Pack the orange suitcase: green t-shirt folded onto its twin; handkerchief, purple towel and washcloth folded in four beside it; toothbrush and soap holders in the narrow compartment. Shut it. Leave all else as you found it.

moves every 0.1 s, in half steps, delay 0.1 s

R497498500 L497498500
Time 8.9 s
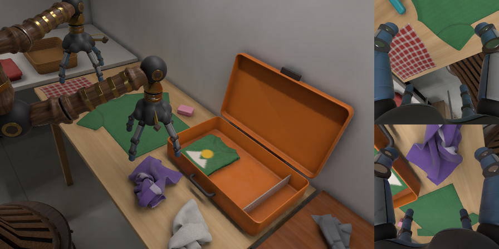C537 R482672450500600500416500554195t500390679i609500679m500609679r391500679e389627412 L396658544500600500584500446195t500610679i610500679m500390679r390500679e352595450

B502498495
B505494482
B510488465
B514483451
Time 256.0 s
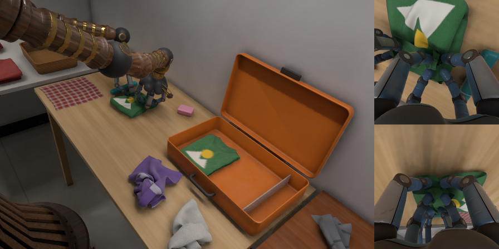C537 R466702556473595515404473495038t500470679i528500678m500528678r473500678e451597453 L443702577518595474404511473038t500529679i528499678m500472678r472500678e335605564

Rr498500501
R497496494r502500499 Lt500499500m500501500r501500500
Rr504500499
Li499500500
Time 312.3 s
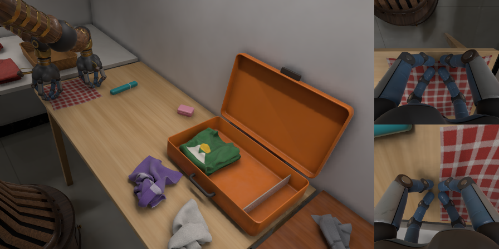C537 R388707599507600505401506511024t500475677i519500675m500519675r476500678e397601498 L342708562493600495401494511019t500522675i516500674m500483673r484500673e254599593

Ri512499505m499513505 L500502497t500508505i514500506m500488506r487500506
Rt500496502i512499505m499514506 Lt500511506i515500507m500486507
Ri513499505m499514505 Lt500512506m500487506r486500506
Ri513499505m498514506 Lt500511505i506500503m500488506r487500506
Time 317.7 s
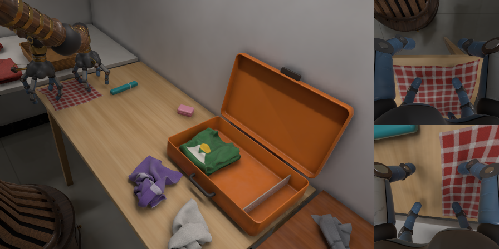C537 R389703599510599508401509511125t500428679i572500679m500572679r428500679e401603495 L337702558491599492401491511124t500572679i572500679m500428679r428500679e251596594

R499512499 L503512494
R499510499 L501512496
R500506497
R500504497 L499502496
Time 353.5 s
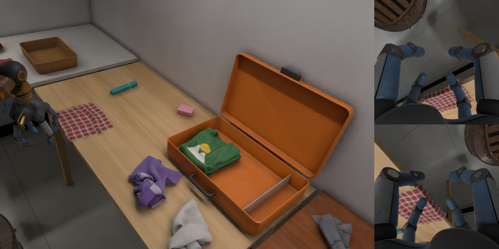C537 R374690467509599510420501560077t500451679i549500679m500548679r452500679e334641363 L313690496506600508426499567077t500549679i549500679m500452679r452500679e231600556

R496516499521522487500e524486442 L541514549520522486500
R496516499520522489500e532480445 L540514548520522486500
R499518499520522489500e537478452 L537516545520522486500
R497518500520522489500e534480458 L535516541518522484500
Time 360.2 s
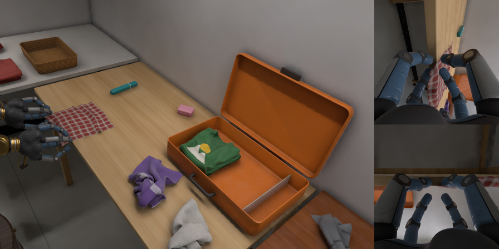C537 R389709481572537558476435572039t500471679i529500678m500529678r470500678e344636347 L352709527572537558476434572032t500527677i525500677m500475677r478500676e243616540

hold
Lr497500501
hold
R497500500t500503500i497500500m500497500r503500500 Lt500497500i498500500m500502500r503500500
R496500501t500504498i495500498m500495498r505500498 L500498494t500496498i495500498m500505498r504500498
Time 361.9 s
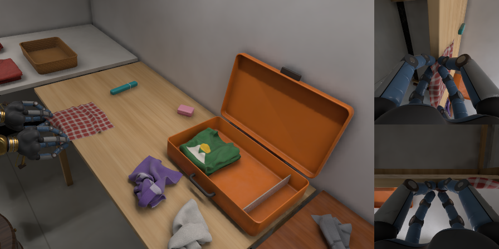C537 R386710483572537558476435572012t500485679i517500679m500517679r483500679e343637350 L354711524572537558476434572013t500516679i517500679m500483679r484500680e244618538

Rt500516490i477500485m500477485r523500485 L499498499t500489494i484500491m500517491r516500491
Rt500521486i471500479m500471479r528500480 Lt500485491i478500486m499522486r523499486
Rt500521487i471502480m501470479r526499481 Lt500480487i471501479m498529479r529499479
Rt500520487i472502480 Lt500480487i471501479r529499479
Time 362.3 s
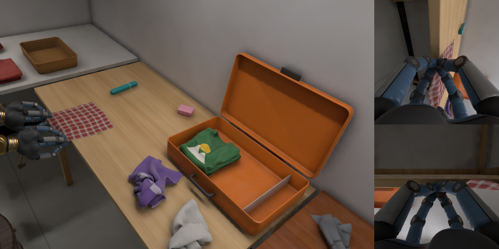C537 R385710483572537558476435572003t500490677i510498676m500512677r492501675e343637350 L354711524572537558476434572002t500511677i512499677m502489677r489501677e244618538

Rm500470479
hold
Rr525499482 Lm499529479
hold
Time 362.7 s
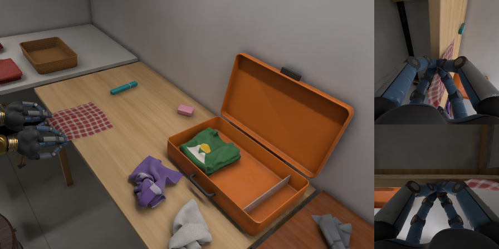C537 R385710483572537558476435572003t500490677i510499677m500512678r492501675e343637350 L353711524572537558476434572000t500510677i511500677m501490677r490501677e244618537

hold
Rm500470478
hold
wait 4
R501490499500500503500 L499488501499500501500
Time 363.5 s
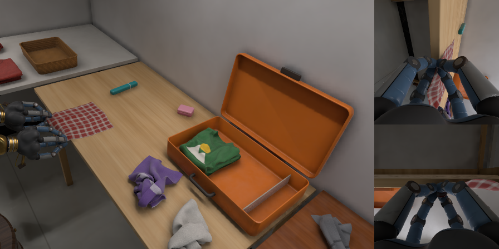C537 R385710483572537558476435572002t500490677i510499677m500512678r492501675e343637350 L354711524572537558477434572000t500510677i511500677m501490677r490501677e244618538

R506478497497500506500 L500478506496500504500
R510470499494500506500 L501470510494500506500
R513462499493500507500 L501464510493500507500r529499478
R514454503493500510500 L504454513494500508500
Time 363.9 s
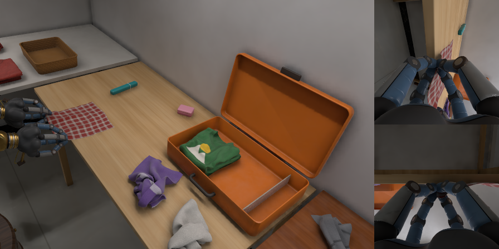C537 R387707483571541557478435573002t500490677i510499677m500512678r492501675e345635348 L354707525571541557478436573000t500510677i511500677m501490677r490501677e243615541

R517448506493500510500 L509446514493500510500
R518442510492500508500e511494497 L514442514493500510500
R520438511492500508500e510498501 L516440516493500510500
R521438513493500510500e513498507 L517438517492500508500
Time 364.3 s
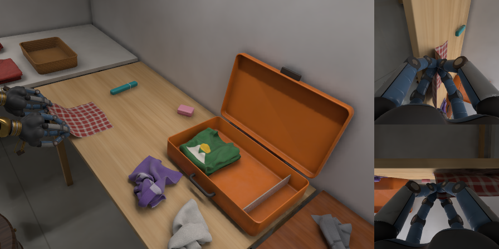C537 R390696484568549555483439577002t500490677i510499677m500512678r492501675e349633345 L356696528568549555483438577000t500510677i511500677m501490677r490501677e242607549

R523440514494500508500 L518438518492500508500
R523440514494500508500 L518440518493500510500
R521438513493500507500 L517440517493500510500
R520438514493500507500 L517436517494500508500
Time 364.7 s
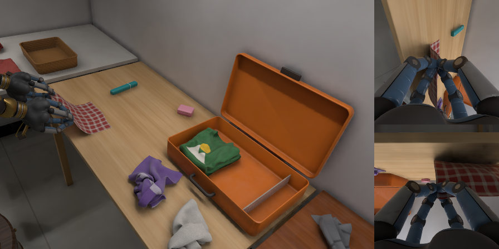C537 R395683488564557552487442580003t500490677i510499677m500512678r492501675e352633347 L360683532564557551488442581000t500510677i510500677m501490677r489501677e243598557

R518438513494500508500 L516438516493500507500
R516438510494502508500e501506530 L516438513493500507500
R514436508493502507500e497508534 L514436511494500508500
R514436508493500507500 L511436511494500508500
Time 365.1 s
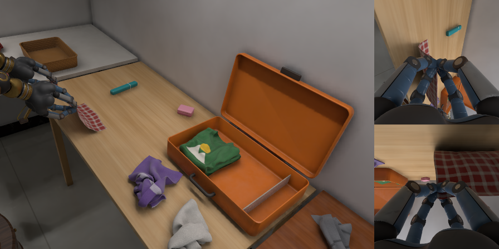C537 R399669491560564548491446583003t500490677i510500677m500512678r493501675e354633353 L363669535560564548491446584000t500510677i511500677m501490677r489501677e245589563

R513436507494500508500 L511436511493500507500
R510440507496500507500 L510440510494498508500
R508444506494500506500 L507444507494500508500
R507450504496500504500 L506452506494500506500t500481487
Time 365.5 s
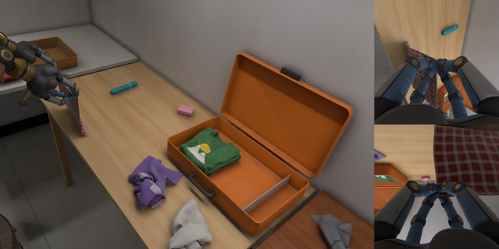C537 R402656493555570545494449586003t500490677i510500677m500512678r493501675e356633361 L366656537556570545495449586000t500510677i510500677m501490677r489501677e248579567

R506460503496500504500 L503460506496498504500
R504468501497502503500 L503468503499498504500
R503474500499502501500 L503474503499500504500
R501486499 L500486500
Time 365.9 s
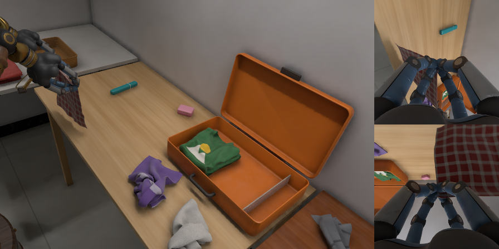C537 R403647494552574542496452588003t500490677i510500677m501512678r493501675e360632367 L367647538553574542496452588000t500510677i510501676m501490677r489501677e249572570

hold
hold
hold
hold
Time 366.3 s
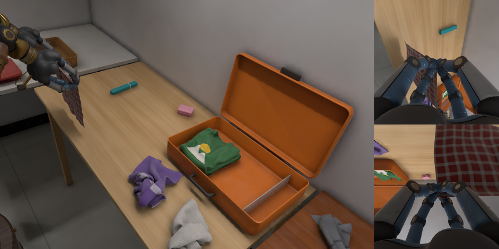C537 R403645494552574542497453588003t500490677i510500677m501512678r493501675e361632368 L367645538552574542497453588000t500510677i510501676m501490677r489501677e250571570

hold
hold
hold
hold
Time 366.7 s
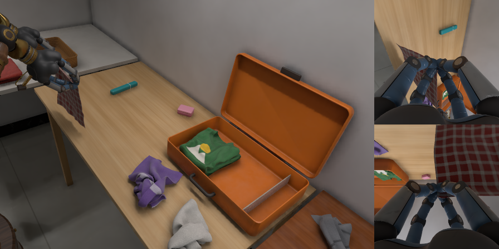C537 R403645494552574542497453588003t500490677i510500677m501512678r493501675e361632368 L367645539552574542497453588000t500510677i510501676m501490677r489501677e250571570

hold
hold
hold
hold
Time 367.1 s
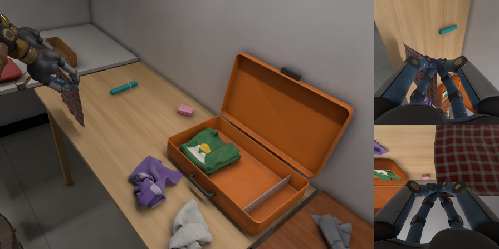C537 R403645494552574542497453588003t500490677i510500677m501512678r493501675e361632368 L367645538552574542497453588000t500510677i510501676m501490677r489501677e250571570

hold
hold
hold
hold
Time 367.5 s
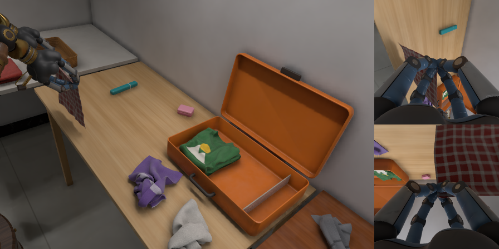C537 R403645494552574542497453588003t500490677i510500677m501512678r493501675e361632368 L367645538552574542497453588000t500510677i510501676m501490677r489501677e250571570

hold
hold
hold
hold
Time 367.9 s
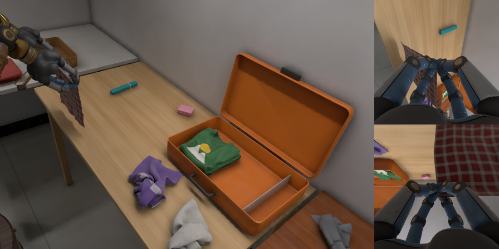C537 R403645494552574542497453588003t500490677i510500677m501512678r493501675e361632368 L367645538552574542497453588000t500510677i510501676m501490677r489501677e250571570

hold
hold
hold
R500506497 L499504499
R499512499 L501512499
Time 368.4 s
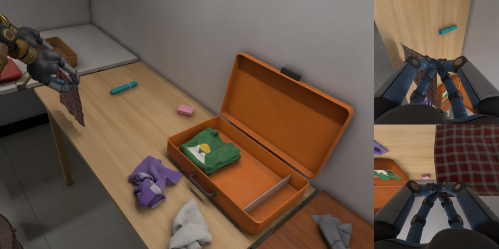C537 R403645494552574542497453588003t500490677i510500677m501512678r493501675e361632368 L367645539552574542497453588000t500510677i510501676m501490677r489501677e250571570

R499516499 L501518499
R499520499 L500520497
R500520500 L501520499
R503520503 L504520501
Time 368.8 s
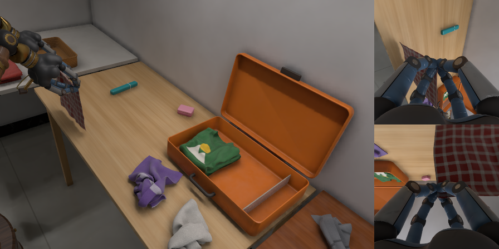C537 R403649494553574542497453588003t500490677i510500677m501512678r493501675e359633367 L368649538552574542497453588000t500510677i510501676m501490677r489501677e250573569

R513520510 L513518510
R520516517 L521516516
R523516517 L524516516
R520518517 L521518516
